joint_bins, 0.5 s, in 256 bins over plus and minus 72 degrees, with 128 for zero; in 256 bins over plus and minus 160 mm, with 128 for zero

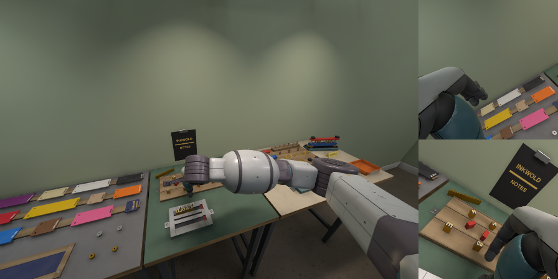R joints 88 46 -75 123 34 -88 80, 669 -107 79, 3 1 -100, 99 -12 3, 12, tips 21 35 153, 23 81 155, 9 54 93. L joints 122 77 -56 122 87 -97 43, 560 378 478, 0 0 -100, -100 0 0, 119, tips 22 14 152, 30 -130 154, 6 -130 154. Torso joints 461. Camera 211 -32 597, 82 -31 -48, -35 -94 0

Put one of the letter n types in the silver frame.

133 123 129 100 136 151 103 27 128 128 128 128 128 128 128 128 128 128 128 128 128 128 128 128 255 128 128 128 128 128 128 128 128 128 128
